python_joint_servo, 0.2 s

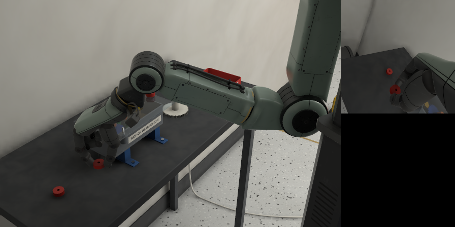R joints -61 -5 117 -7 -76 9, 306 397 902, 0 -1 -100, 63 78 -1, 10, tips 19 36 148, 21 77 150, 8 53 76, -14 51 67. Torso joints 735. Camera -471 643 1528, 74 -42 -53, -50 -87 0
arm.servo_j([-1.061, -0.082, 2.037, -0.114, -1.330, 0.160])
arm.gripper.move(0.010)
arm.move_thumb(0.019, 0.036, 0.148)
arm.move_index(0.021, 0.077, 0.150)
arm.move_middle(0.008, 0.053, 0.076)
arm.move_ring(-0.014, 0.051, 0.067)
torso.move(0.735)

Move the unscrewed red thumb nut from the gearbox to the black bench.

arm.servo_j([-1.063, -0.093, 1.915, -0.057, -1.181, 0.093])
arm.gripper.move(0.000)
arm.move_thumb(0.020, 0.046, 0.146)
arm.move_index(0.022, 0.068, 0.147)
arm.move_ring(-0.014, 0.050, 0.068)
